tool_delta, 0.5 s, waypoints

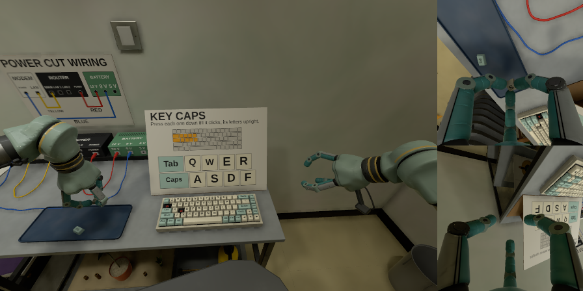R 284 405 382, -44 71 55, -84 -54 2, 56, tips 0 -36 147, 31 18 147, -31 18 146. L -368 460 328, 0 100 0, -9 0 100, 15, tips 0 16 133, 13 -7 133, -14 -7 133. Base. Camera 535, 0 60 80, 100 0 0

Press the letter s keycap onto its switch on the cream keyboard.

R500500500500500500499t500500500i500500500m500500500 L350489501500499628485t500498499i496502499m503502499 B500500500
